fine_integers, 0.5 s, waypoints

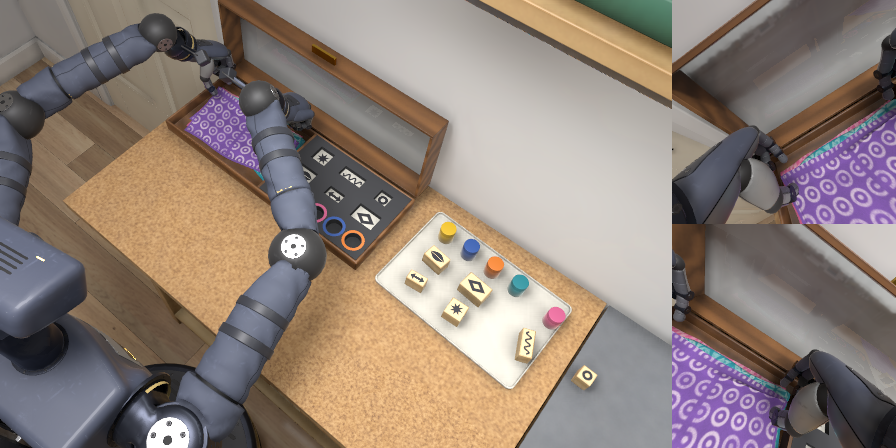R 694 59 60, -3 11 -99, 100 -9 -4, 19, tips 15 23 124, 15 70 126, 7 43 74, -10 40 66, -22 39 60. L 712 257 60, -5 -12 -99, -99 9 4, 19, tips 15 -23 124, 15 -70 126, 6 -43 74, -10 -41 66, -21 -39 60. Base. Camera 55 -492 1081, 43 27 -86, 57 -82 2
69414,5863,5973,-22416,-20501,-718,1856,1504,2311,12426,1479,7016,12580,670,4318,7377,-988,4016,6611,-2158,3891,5962,71212,25673,6041,20387,-22365,822,1880,1469,-2293,12435,1495,-7031,12562,617,-4315,7416,-1023,-4058,6595,-2105,-3942,5951,0,0,0

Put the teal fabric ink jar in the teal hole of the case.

64094,3411,12217,-22639,-20728,-1041,1853,1471,2301,12458,1503,7019,12600,666,4326,7396,-993,4051,6597,-2137,3891,5975,63217,26804,14026,20685,-22615,1137,1832,1461,-2363,12447,1479,-7009,12561,614,-4334,7404,-1028,-4063,6615,-2141,-3913,5930,6,0,-1
